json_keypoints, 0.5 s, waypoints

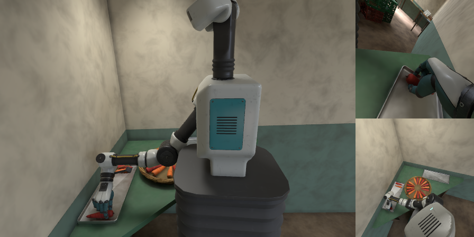R 482 -27 26, -2 17 -98, -10 98 18, 13, tips 15 27 124, 16 67 125, 7 43 70, -10 40 62, -21 39 56. Base. Camera 45 610 717, 14 -93 -34, -99 -13 -5
{"arm": {"points": [484.6, -47.8, 144.2, 483.6, -43.1, 23.2, 480.2, -10.8, 28.9], "thumb": [15.3, 27.1, 123.9], "index": [16.2, 66.7, 124.9], "middle": [6.8, 43.5, 69.6], "ring": [-9.6, 40.3, 61.7], "little": [-20.7, 39.4, 55.9]}, "base": [0.0, 0.0, 0.000]}

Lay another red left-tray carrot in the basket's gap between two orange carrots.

{"arm": {"points": [474.0, -65.7, 206.1, 469.9, -58.5, 86.0, 470.6, -38.7, 88.8], "thumb": [17.1, 44.8, 119.1], "index": [18.4, 49.1, 119.3], "middle": [6.8, 43.5, 63.8], "ring": [-9.5, 41.2, 57.2], "little": [-21.0, 40.6, 51.9]}, "base": [-0.1, -0.2, 0.000]}
